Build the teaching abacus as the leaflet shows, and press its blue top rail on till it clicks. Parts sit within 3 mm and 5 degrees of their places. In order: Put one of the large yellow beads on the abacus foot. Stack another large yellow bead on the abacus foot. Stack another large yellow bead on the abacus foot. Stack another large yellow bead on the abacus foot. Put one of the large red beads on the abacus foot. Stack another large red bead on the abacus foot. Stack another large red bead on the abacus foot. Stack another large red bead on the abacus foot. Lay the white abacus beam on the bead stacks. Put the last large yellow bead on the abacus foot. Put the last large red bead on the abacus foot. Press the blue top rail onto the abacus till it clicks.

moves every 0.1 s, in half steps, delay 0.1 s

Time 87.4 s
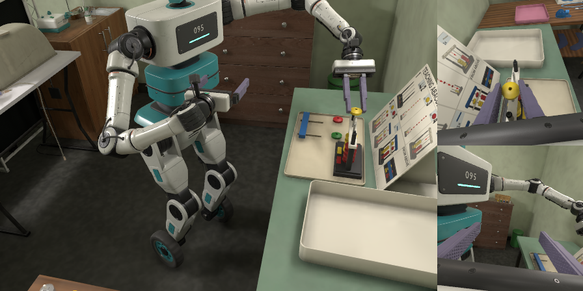C536 R498637528535507594594497466128e411666488 L602667517494563422400500507036e573605634

L500538503
L502558501
L501544498
L500526500498500499510
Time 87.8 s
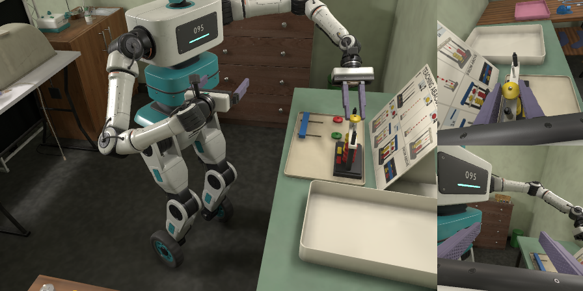C536 R498638528535507594594497466128e411666488 L602675517494563422400500507036e573610633

L500514500500500500508
L502508501
L500502500
hold
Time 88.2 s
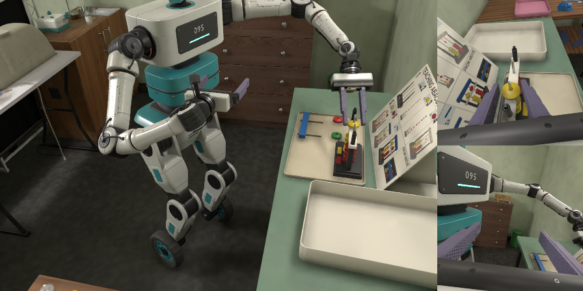C536 R498637528535507594594497466128e411666488 L602679517494563422400500507046e573612633

hold
hold
hold
hold
L500496516
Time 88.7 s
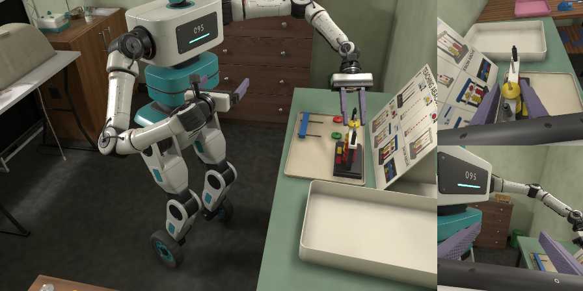C536 R498637528535507594594497466128e411666488 L602679517494563422400500507044e573612633

L502492535
L505488563500498500500
L507488586500494500500
L509494600503488500500
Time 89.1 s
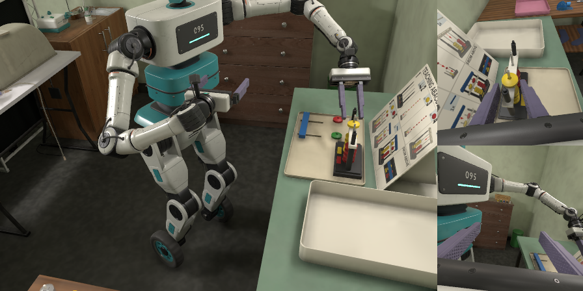C536 R498637528535507594594497466128e411666488 L602677527496563422400500505044e573611640

L508504604503482500509
L508514604503478500500
L508524604504480501500e471502590
L506536598503486503500e469530586
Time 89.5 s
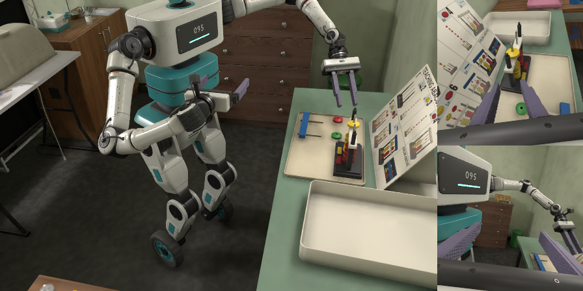C536 R498637528535507594594497466128e411666488 L604678550507564424400501491050e569607661

L504550593502492501506e468542574
L505560589502494501500
L504566581
L503568575500498500500
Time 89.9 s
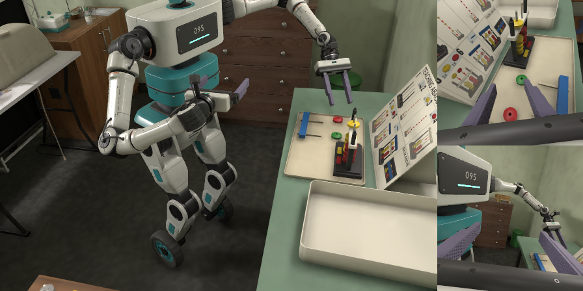C536 R498637528535507594594497466128e412667488 L605690570512565425401500484059e562614678

L503566572501498498500
L501548555
L502530535500498500500
L502514517
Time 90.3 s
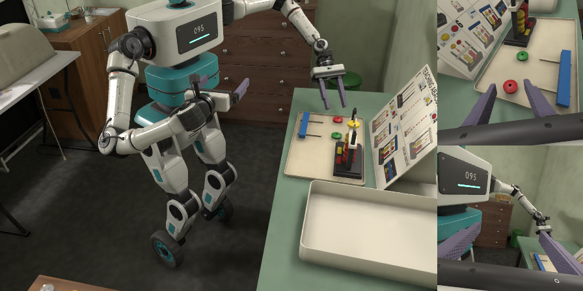C536 R498637528535507594594497466128e412667488 L606702583513565425401501483059e558619684

hold
L501500498
hold
L500502497
L502510488
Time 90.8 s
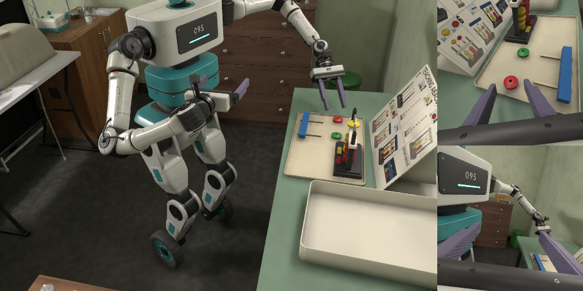C536 R498637528535507594594497466128e411667488 L606703585513565425402500483059e557619685

L503518477502500501500
L505526468
L505530465
L506528471
